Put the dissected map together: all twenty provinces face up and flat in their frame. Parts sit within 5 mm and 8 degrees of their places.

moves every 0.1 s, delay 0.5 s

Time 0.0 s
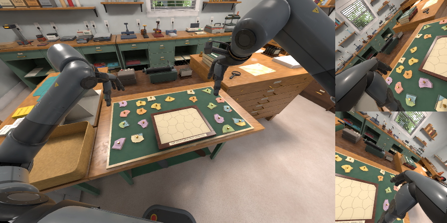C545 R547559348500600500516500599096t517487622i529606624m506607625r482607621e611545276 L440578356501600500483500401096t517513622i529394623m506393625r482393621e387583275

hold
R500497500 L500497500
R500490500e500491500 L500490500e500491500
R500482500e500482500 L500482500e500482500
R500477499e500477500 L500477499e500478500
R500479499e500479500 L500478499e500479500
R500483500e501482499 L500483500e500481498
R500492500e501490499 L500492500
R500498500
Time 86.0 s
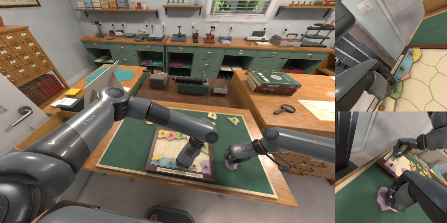C545 R583645304500600500401500516004t517535624i524555625m506556625r487540566e627541239 L518642301500600498564502577002t517463623i524444624m506445624r486457556e457560319

R500495500 L500501500t500501500i500499500m500499500
R500493500r500501497 Lt500501500i500498500m500498500
R500493500 Lt500502500i500498500m500498500
R500493500 L500500500t500502500i500498500m500497500
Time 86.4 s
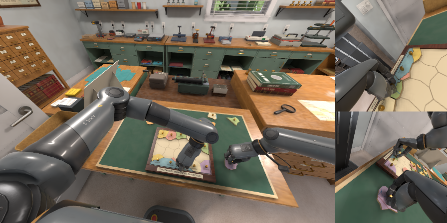C545 R583645304500600500401500516002t517537623i524556625m506555624r487540562e627541239 L518642301500600498564502577002t517463623i524444624m506445624r486457556e457560319

R500493500r500501499 L500499500t500506500i501494500m500493500r500501502
R499492501 L500493499t500512500i501490500m500488500r500501505
R498491501500499500500 L499487499500499500500t500509500i501492500m500491500r500501505
R497489500 L497482501500497500500t500505500r500501505
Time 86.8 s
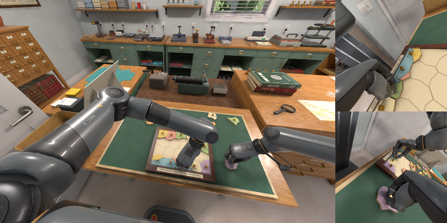C545 R583644304500600500401500516002t517537623i524555625m506555625r487540559e627540239 L518642301500600498564502577005t517464624i524442624m506444624r486457556e457560319

R497489500500498500500 L494479505500493500500r500501505
R497489501 L488481510500484500500r500501505e477488502
R495488502500498500500 L481486516500476500500e466489501
R490490503500495500500 L473490522500467500500e454489499
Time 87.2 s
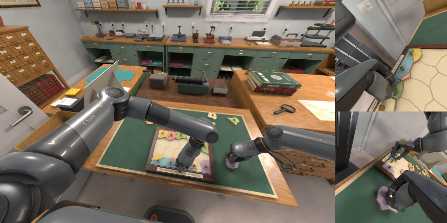C545 R582641304500600500401500516002t517537623i524555625m506555625r487542557e627539237 L518641301500600498564502577017t517470624i525436624m506437624r487458558e457559319

R484493504499493500500e499504508 L467493525500461500500e445491494
R481492505499492500500 L464492528500457500500e439489488
R479492507500491499500 L463493529500455500500e440488483
R473496508499487499500 L463496529500454500500e444491478
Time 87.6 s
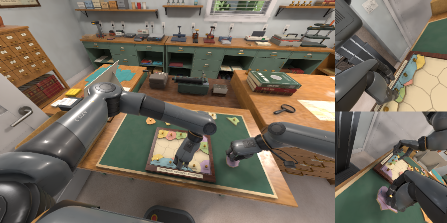C545 R581637305500600500401500514002t517537623i524555625m506555625r487542557e626537237 L515634303500600498554501584027t516475624i525432624m506432624r487459565e450556320

R466496511499484500500 L464495529500454500500e449487474
R461498512499482500500 L464495529500455500500
R457499513499480500500 L463495529500455500500
R453499514499478499500e480512548 L463494529500455500500
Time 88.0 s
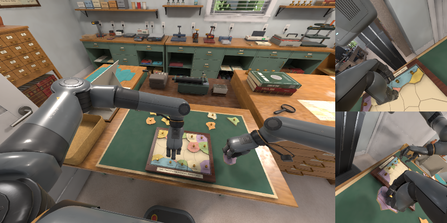C545 R576633307500600500400500505002t517537623i524555625m506555625r487542557e626537239 L503629313501600499501501600027t516475624i525432624m506432624r487459566e428551317

R449499515499476499500e472513553 L463494529500455500500
R447499516500475499500e464513555 L464495529500455500500
R444500517499474499500e456515554 L464495529500455500500
R441500518499473499500e447514552 L464494528500455501500
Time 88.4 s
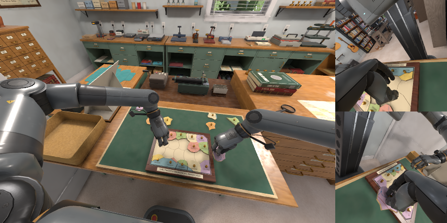C545 R562631311500600498402500482002t517537623i524555625m506555625r487542557e624541253 L488627326501600499438501578027t516475624i525432624m506432624r487459566e405546306

R438500518499472499500e438514548 L464494528500454501500
R439502518500472499500e430516541 L466494527500456500500
R440504517500472499500e424516533 L467494526500459500500
R447509515500476499500e427515522 L472495522501465500500
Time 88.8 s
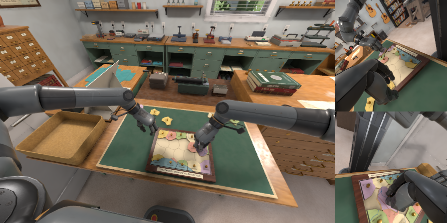C545 R541631318502600497414501449002t517537623i524555625m506555625r487542557e612547275 L473625339501600499402501522027t516475624i525432624m506432624r487459566e391540292

R457514512501480499500e435515512 L478497518501470500500
R471515509501486499500e451513504 L485497512500479500500
R482516505501492500500e466511501 L492498508500487500500
R492513502501496500500 L497499504501493501500
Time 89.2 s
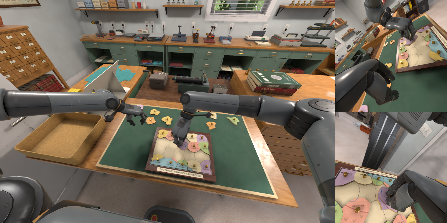C545 R516631326505600497441500419002t517537623i524555625m506555625r487542557e586553295 L458622351500600499410500456027t517475624i525432624m506432624r487459566e385534281

R498507501
L500500500500500500500
hold
R500500500
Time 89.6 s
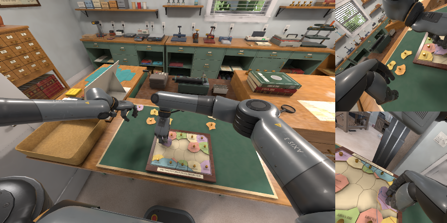C545 R497636332508600498468501405002t517537623i524555625m506555625r487542557e559560302 L448621359501600499437500422027t517475624i525432624m506432624r487459566e383534276

hold
hold
R500500501497498501500
R500501501496495502500
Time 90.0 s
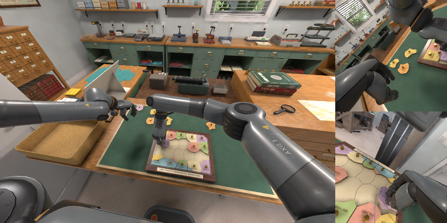C545 R495640332508600499472501404002t517537623i524555625m506555625r487542557e554562301 L447621360501600500442500418027t517475624i525432624m506432624r487459566e382534276

R499503500497496501500
R499504500t500510497m500495497r500501499
R498504500
R497502500
R498502500500500502500
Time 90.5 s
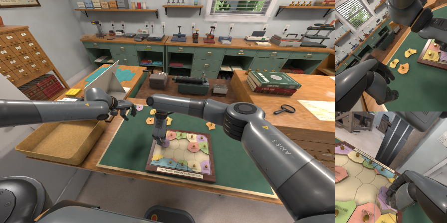C545 R495640333507600498473500404002t517537623i524555625m506555625r487542557e553562301 L447621360501600499442500419027t517475624i525432624m506432624r487459566e382534276

R500502501501500505500
R501502503501500506500
R502502505501500505500
R501503506
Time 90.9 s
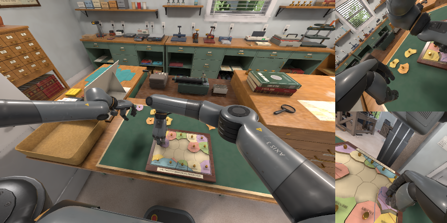C545 R494642333506600495476497403002t516536623i524555624m506555624r486543556e550564301 L447621360501600499442500419027t517475624i525432624m506432624r487459566e383534276

R499503505500500501500
R499501502500500501500
R499501501
hold
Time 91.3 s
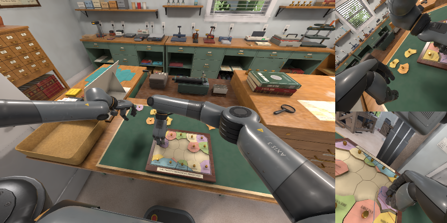C545 R494642333501600496476496403002t517537623i524556625m506555624r486543556e551565301 L447621360501600499442500419027t517475624i525432624m506432624r487459566e382534276

hold
Rt500505499i500496499m500497499 L501501501
R499501500t500499500i500499500m500499500 L503501501
Ri500501500m500501500 L504501501
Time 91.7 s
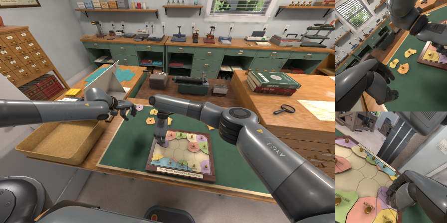C545 R494643335499600496476496403001t517537623i524556625m506555624r486543556e551566301 L447620360501600500442500419027t517475624i525432624m506432624r487459566e382534277

Rt500499500i500502500m500502500 L504501502500501500500
Rt500498500i500502500m500503500 L505502502
R500499501t500497500i500502500m500503500 L507502503500502500500
R500494501t500490500i501509499m500509500r500499504 L511502503500502500500
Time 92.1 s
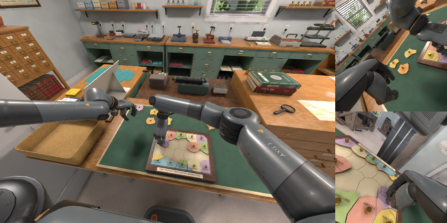C545 R494643335498600496476496403002t517537623i524557625m506555624r486543556e552566301 L447621361501600499442500419027t517475624i525432624m506432624r487459566e382535277

R500487501500501500500t500489500i501511499m500510500r500497506 L517503505500503500500
R504482502500504500500t500493500i501508499r500498507 L522505506500504500500
R510480503500508500500i500503500m500504500r500499506e520486503 L527506508500505500500
R521483507500515500500r500500504e532486501 L534507510500505500500e516506526
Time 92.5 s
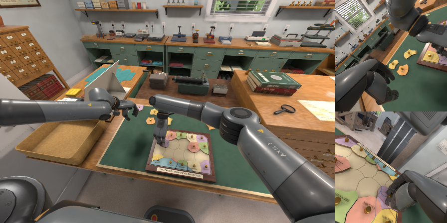C545 R494643335498600496476496403007t517535623i525560625m506557624r486543556e552566301 L449621361501600499441500419027t517475624i525432624m506432624r487459566e383535278

R531488511500524500500i500499500r500500503e545490497 L540508512500506500500
R542494516500534500500i500499500e556492491 L546509514500508500500
R551497519500541500500e563492484 L551510515500509500500
R556498521500545500500e563491478 L553512515501509500500
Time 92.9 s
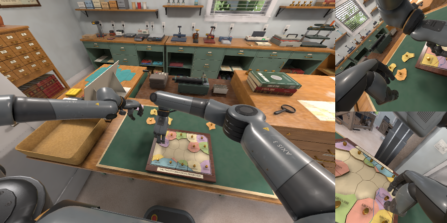C545 R495638335498600497472496404027t517525623i526569624m506567624r487540563e555564301 L457623363501600499437500422027t517475624i525432624m506432624r487459566e386537283

R557499522500546500500e558490473 L552515515501509500500
R558499522500546500500e552488469 L545517513501508500500
R557500522500547500500e545485469 L536518511501506500500
R557500522500547499500 L525517507501504499500
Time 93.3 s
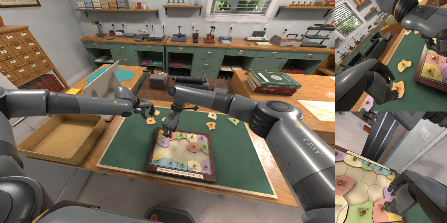C545 R510633341498600498437497423027t517525623i526569624m506568624r487540566e573559300 L475627368501600498429499429027t517475624i525432624m506432624r487459566e394540296

R556500522500546499500 L514516504500502499500
R555499523501546499500 L505509503500501500500
R552504521500544499500e514479482 L501505501
R546508518500538500500e506481491 L500502500
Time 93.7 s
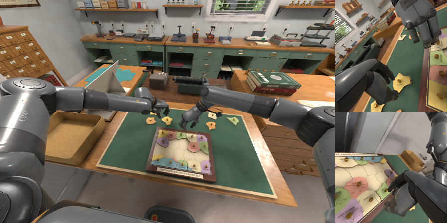C545 R534633350498600500402498481027t517525623i525569624m506568624r487540567e597555289 L495634374500600499421499439027t517475624i525431624m506432624r487459566e410547309

R538512515500531500500
R526515511500522500500
R516514507500514499500
R507510503
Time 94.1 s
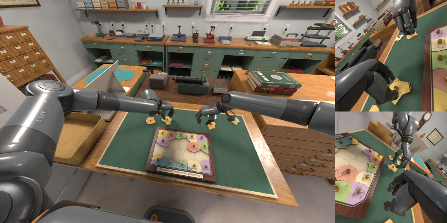C545 R559633359500600501412500547027t517525623i525569624m506568624r487540567e610547277 L501639376500600499419499441027t517475624i525431624m506432624r487459566e417551313

R502505501
R500503500
hold
hold
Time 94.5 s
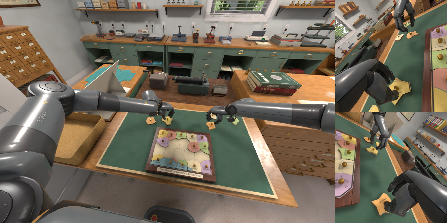C545 R573638365500600500439500579027t517525623i525569624m506568624r487540567e612542275 L501639376500600499419500441027t517475624i525431624m506432624r487459566e417551313

R500500500500501500500
hold
R500499500500500500500
hold
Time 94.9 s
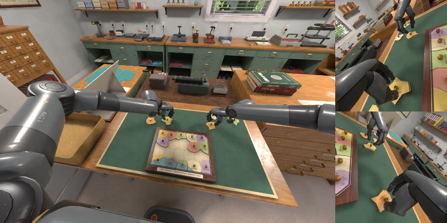C545 R574640365501600500441500581027t517525623i525569624m506568624r487540567e611542276 L501639376500600499419500441027t517475624i525431624m506432624r487459566e417551313

R500500500
hold
hold
L500504500t500495500i500504500m500505500
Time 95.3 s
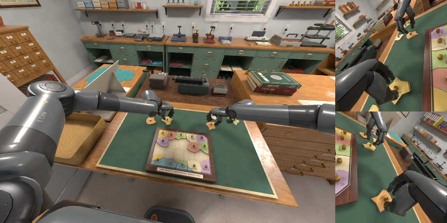C545 R574640365501600500441500581027t517525623i525569624m506568624r487540567e611542276 L501639376500600499419500441027t517475624i525431624m506432624r487459566e417551313

L500509500
L500512500t500495500m500505500
L500512500t500496500i500504500m500505500
L500509500t500496500i500504500m500505500
L500505500t500496500i500504500m500505500
Lt500496500i500504500m500505500
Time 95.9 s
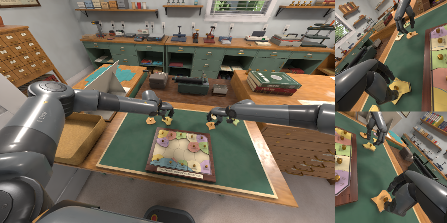C545 R574640365501600500441500581027t517525623i525569624m506568624r487540567e611542276 L501640376500600499419500441025t517474624i525432624m506433624r487459566e417552313

Lt500496500i500504500m500505500
Lt500496500i500504500m500505500
Lt500499500i500504500m500503500
Lt500497499i500501500m500501499
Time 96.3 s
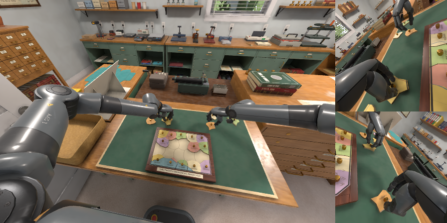C545 R574640365501600500441500581027t517525623i525569624m506568624r487540567e611542276 L501645376500600499419500441013t517468624i525437624m506440625r487459566e418555314

Lt501492498i500502499m500503498r500500499
Lt501488496i500504498m500504497r500500497
Lt501488496i500505498m500505498
Lt501490497r500500497
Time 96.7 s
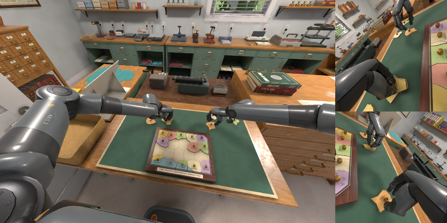C545 R574640365501600500441500581027t517525623i525569624m506568624r487540567e611542276 L501645376500600499419500441005t517465624i524442625m506445625r487459566e419555314

Lt501493498m500503499r500500497
L500498500
L500491500r500500497
L500481499
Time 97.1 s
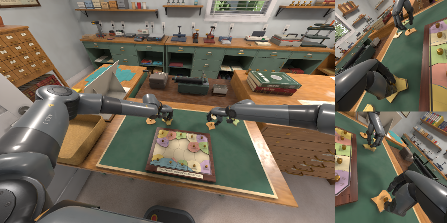C545 R574640365501600500441500581027t517525623i525569624m506568624r487540567e611542276 L501645376500600499419500441002t517462623i525442625m506446624r487459564e419555314

L502474497501499500500r500499497
L505472493501496500500
L511478483500491500500
L518484472500486500500r500499498
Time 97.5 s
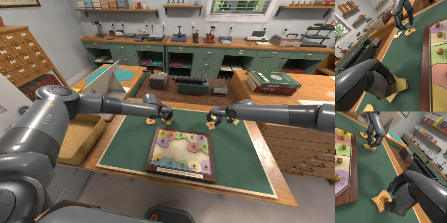C545 R574640365501600500441500581027t517525623i525569624m506568624r487540567e611542276 L501645376500600499419500441002t517462623i525442625m506447624r487459561e418555314

L526492461501480501500t501491497i499507498m500503499
L534495453502475501500t501490497r500499499e509520503
L539497446502471501500t501489496m500504498e524522509
L541498444502470501500e537525512
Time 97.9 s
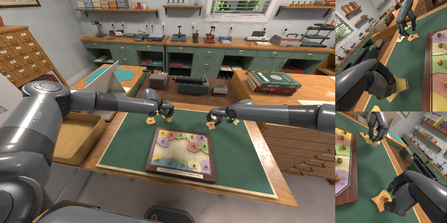C545 R574640365501600500441500581027t517525623i525569624m506568624r487540567e611542276 L502634374500600500422500438002t517462623i525442625m506447624r487458558e415551313

L541500442502470501500e550526513
L541501442501470501500i499508497e563525511
L540503443500470502500
L538505445500471503500
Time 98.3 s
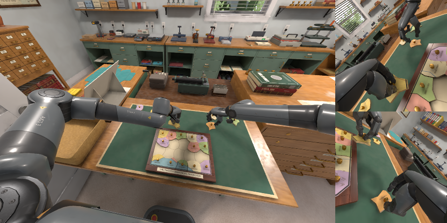C545 R574641365501600500441500581027t517525623i525569624m506568624r487540567e611542276 L514631357499600501445500417001t517462623i524442625m506447624r486457556e415557312

L532509452500475503500e565526488
L526514461500480502500e555510489
L518516474500487501500e540496493
L510515485500492501500e526492496
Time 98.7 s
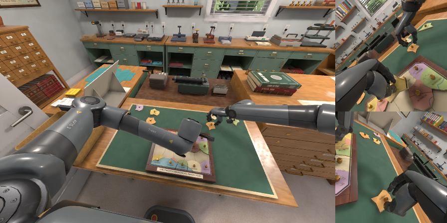C545 R574641365501600500441500581027t517525623i525569624m506568624r487540567e611542276 L530630332497600502486502401001t517462623i524442625m506447624r486457556e435567317

L504510493500496500500e514492499
L501506498t500492498i499507498m500502500e506493501
Lt500493498i500506498m500501500
hold
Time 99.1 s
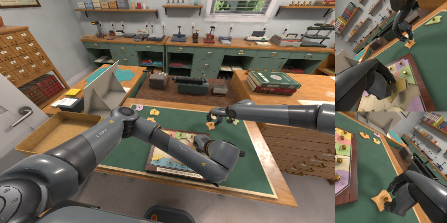C545 R574641365501600500441500581027t517525623i525569624m506568624r487540567e610542276 L543635314493600501520503402001t517462623i524442625m506447624r486457556e461576313

hold
R500504500t500505500i500496500m500496500 L499502500500499500500e502497500
R500509499 L499504500501499501500e503493501
R500512499i500496500m500496500 L499505500e505493501
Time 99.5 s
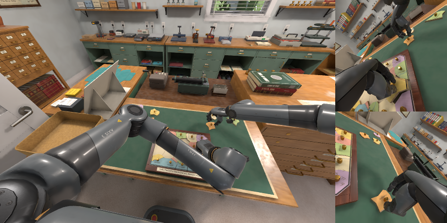C545 R574641365501600500441500581027t517525623i525569624m506568624r487540567e610542276 L545639311492600501525503403001t517462623i524442625m506447624r486457556e469573312

R500511500t500504500i500496500m500496500 L501505500e503494501
R500507501t500504500i500496500m500496500 L503503500e505497499
R500504500t500504500i500496500m500496500 L505502499
Rt500504500i500496500m500496500 L503502499499500497500
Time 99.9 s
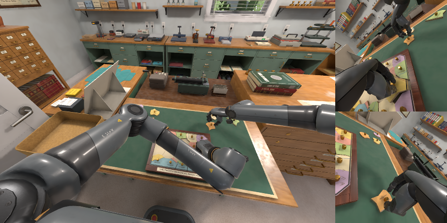C545 R574642365501600500441500581023t517527623i525567624m506566624r487540567e610542277 L544640311492600501526503403002t516463623i524442625m506447625r486457556e470573312

R500501500t500504500i500496500m500496500 L500503499499500495500
Rt500504500i500495500m500495500 L499502500499500494500t502491498m500502499
Rt500504500i500495500m500495500 L499502500499500495500t502490497i499507498m500503499
Rt500499500m500501500 L500502500i499508497m500503498
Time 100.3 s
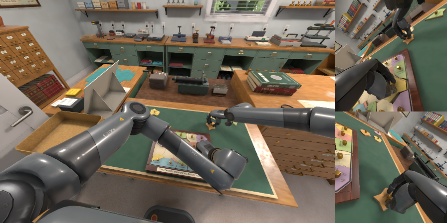C545 R574646365501600500441500581013t517532623i525562624m506561624r487540567e610545278 L545641311491600502526504403001t516463623i524442625m506447624r486457556e472570313

Rt500505498i500499499m500499499 L500503500500500499500t501489496i499509497m500504498
Rt501510497i500497498m500497498r500500497
Rt501511496m500495497
Rt501508498m500496498r500500497
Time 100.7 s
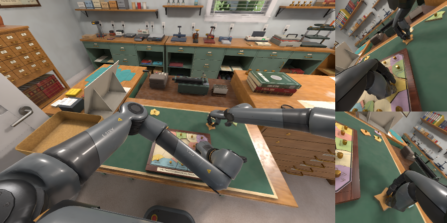C545 R574646365501600500441500581005t517536624i524557625m506557625r487540567e610545278 L545642311498600501526501403001t516462624i524442625m506447624r486457556e470571313

Ri500496499m500496498r500500497
Rr500500497 L501502500500500500500t501492498i499506498m500503499
R500497500r500500497 L500502500t500497499i500502499m500501499
R500494500t501508497r500500497 Lt500501500i500499500m500499500
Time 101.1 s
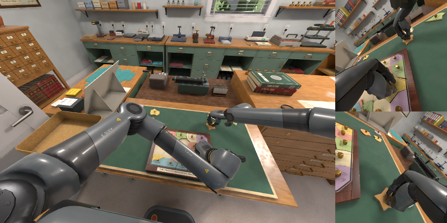C545 R574646365501600500441500581003t517537623i524556624m506557625r487540565e610545278 L545643311500600500526500403001t516462623i524442625m506447624r486457556e468572313

R501493500m500496498 Lt500501500i500499500
R501493500i500495498r500501497 Lt500502500i500498500m500498500
R500492500m500495498 Lt500503500i500498500m500497500
R500491500t501509497 L500500500t500507500i501494500m500491500r500501502
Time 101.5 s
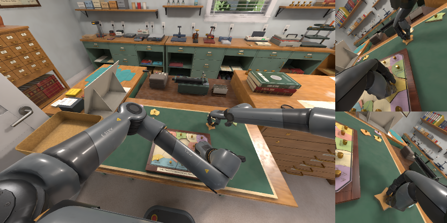C545 R574646365501600500441500581003t517537623i524556625m506556624r487540561e610545278 L545643311500600501526501403001t516462623i524442625m506447624r486457556e468572313

R499490499500499500500r500501499 L500494500t500514500i501488500m500484500r500501505
R498488498500498500500 L500487500t500514500m500486500r500502506
R498487497500498500500r500501499 L497481503500501500500t500506501i500496500m500493501r500502506
R497486496500498500500t501510497 L493479506500502500500i500501500m500500501r500501505e489486507
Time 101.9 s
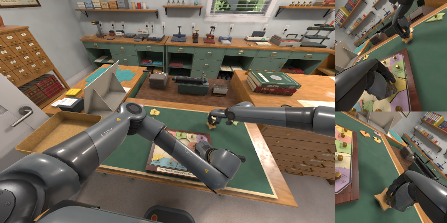C545 R575643365501600500441500581002t517537623i524556624m506556624r487541558e610544277 L545643311500600501526501403004t516463623i525440625m506446624r486457556e468572313

R493488493500495501500 L484481514500505500500t500498500e478482510
R489490489500491501500 L474487523500509500500r500500502e465482511
R486492484500488501500i500495498m500495498 L462493533500513500500e449481510
R482493479500485501500 L453496540500515500500r500500501e437478506
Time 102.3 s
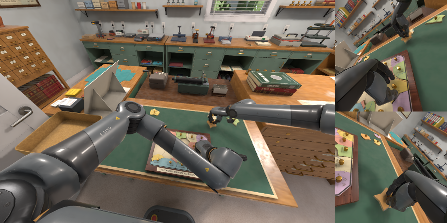C545 R574639364501600500440500580002t517537623i524556624m506556624r486542557e611541275 L545639311500600500526500403030t516476623i526429625m506430624r487459562e468571314

R477495473500481501500 L448498544500517500500e431476499
R473496467500476502500 L446499546500518500500e431477491
R469498462499472502500 L445500547500518500500e434477484
R466500459499469502500 L445500547499518500500
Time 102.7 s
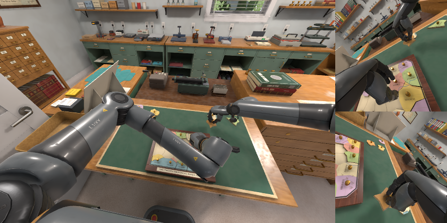C545 R570634361500600501432499574002t517538623i524556624m506556624r486543556e613540273 L537632319500600500516500401027t516475623i526431625m506431625r487460566e458564318

R463501456498467503500e499506502 L445500547499518500500
R461501455498467503500 L445501546500518500500
R461502455498466502500 L446502546500518500500
R463505456497467501500 L448504544500517500500e479485483
